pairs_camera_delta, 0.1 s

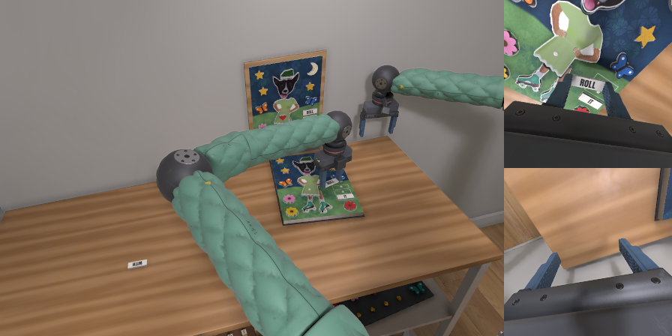R 458 -135 1318, 7 78 63, -99 11 -3, 99. L 256 40 1162, 6 78 63, 89 -33 32, 52. Base. Camera 835, -7 -78 -63

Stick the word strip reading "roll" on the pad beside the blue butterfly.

R: position x=+0 y=+0 z=+1 rotation rx=+0.1 ry=+0.0 rz=+0.0 | L: position x=+31 y=-3 z=+8 rotation rx=+1.0 ry=+12.8 rz=+10.4 grip=-4
